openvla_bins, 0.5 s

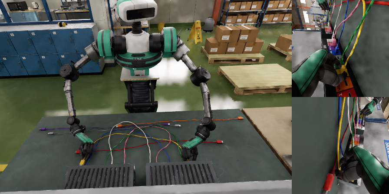R -341 339 885, -9 95 -30, 99 5 -13, 3, tips 15 34 124, 16 60 126, 6 43 74, -10 40 66, -21 39 59. L 221 334 801, 1 99 -16, 100 -1 1, 6, tips 19 -32 124, 15 -62 126, 7 -45 63, -10 -43 56, -22 -42 51. Base. Camera 795, -3 -81 -59

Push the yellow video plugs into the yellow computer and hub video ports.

128 130 125 128 128 128 0 128 133 126 129 120 125 128 128 124 128 128 125 128 128 124 128 128 128 128 128 128 0 128 128 128 128 128 128 128 128 128 128 128 128 128 128 128 128 128 128
